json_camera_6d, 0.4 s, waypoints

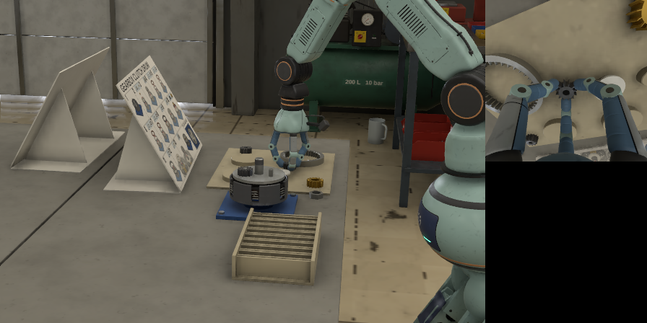R 125 5 2128, -2 95 30, -82 15 -55, 28, tips 0 -21 146, 19 11 145, -19 11 146. Base. Camera 644, 1 -96 -29
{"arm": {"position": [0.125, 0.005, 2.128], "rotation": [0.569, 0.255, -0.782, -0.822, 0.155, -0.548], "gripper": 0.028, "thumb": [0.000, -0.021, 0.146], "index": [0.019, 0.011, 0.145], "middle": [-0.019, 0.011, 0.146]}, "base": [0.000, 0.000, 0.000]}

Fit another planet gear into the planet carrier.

{"arm": {"position": [0.121, -0.056, 2.082], "rotation": [0.629, 0.244, -0.738, -0.777, 0.172, -0.605], "gripper": 0.013, "thumb": [0.000, -0.017, 0.145], "index": [0.015, 0.009, 0.143], "middle": [-0.014, 0.008, 0.144]}, "base": [0.000, 0.000, 0.000]}
